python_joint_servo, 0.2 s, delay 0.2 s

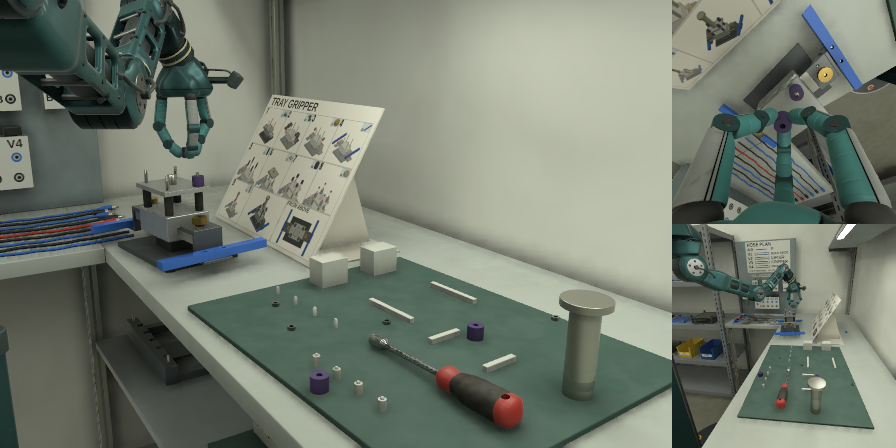R joints -14 61 62 -22 -90 -152, 681 108 191, -1 -1 -100, -94 35 1, 15, tips 0 -17 152, 13 7 152, -13 8 152. Torso joints 665. Base. Camera -393 -400 361, 94 21 -26, 22 -98 0
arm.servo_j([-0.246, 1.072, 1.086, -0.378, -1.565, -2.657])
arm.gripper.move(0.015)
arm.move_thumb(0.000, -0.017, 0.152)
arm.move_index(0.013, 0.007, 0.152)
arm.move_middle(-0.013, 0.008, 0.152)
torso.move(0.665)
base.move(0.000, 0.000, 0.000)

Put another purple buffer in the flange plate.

arm.servo_j([-0.289, 1.271, 0.639, -0.388, -1.330, -2.551])
arm.gripper.move(0.000)
arm.move_thumb(0.000, -0.008, 0.147)
arm.move_index(0.000, 0.003, 0.146)
arm.move_middle(0.001, 0.003, 0.145)
base.move(0.000, 0.000, -0.001)
